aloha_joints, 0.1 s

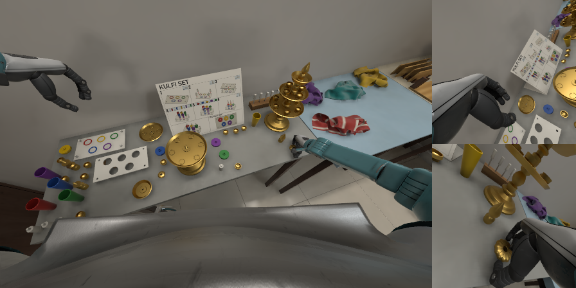R joints 30 53 -65 70 21 -28 67, 458 -440 -2, 0 1 -100, 96 -26 0, 32, tips 15 14 108, 16 79 109, 6 44 74. L joints 77 85 -60 125 80 -71 30, 410 350 413, 0 0 -100, -98 20 0, 30, tips 15 -25 124, 24 -69 125, 6 -69 126. Torso joints 459. Base. Head -3 59. Camera 95 -3 681, 52 -3 -85, -5 -100 0
[1.344, 1.480, -1.042, 2.179, 1.389, -1.235, 0.527, 0.31, 0.015, -0.025, 0.124, 0.024, -0.069, 0.125, 0.006, -0.069, 0.126, 0.522, 0.932, -1.128, 1.225, 0.369, -0.480, 1.166, 0.34, 0.015, 0.014, 0.108, 0.016, 0.079, 0.109, 0.006, 0.044, 0.074, 0.459, 0.000, 0.000, 0.000, -0.048, 1.024]

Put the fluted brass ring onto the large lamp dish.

[1.345, 1.477, -1.042, 2.177, 1.388, -1.237, 0.528, 0.31, 0.016, -0.024, 0.124, 0.024, -0.069, 0.125, 0.006, -0.069, 0.126, 0.521, 0.924, -1.130, 1.213, 0.366, -0.474, 1.164, 0.33, 0.016, 0.016, 0.108, 0.016, 0.079, 0.109, 0.006, 0.044, 0.075, 0.459, 0.000, 0.000, 0.000, -0.048, 1.024]
